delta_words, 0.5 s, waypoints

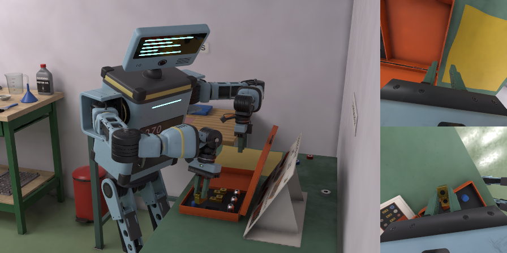R 37 751 1479, -16 97 -20, -79 0 61, 22. L 227 729 1878, -1 100 0, 30 0 95, 31. Base. Camera 1739, 0 32 95, 100 0 0

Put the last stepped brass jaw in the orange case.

R right 24 down 1 away 21 tipaway 1 ccw 49 close 9 L right 0 B500500500
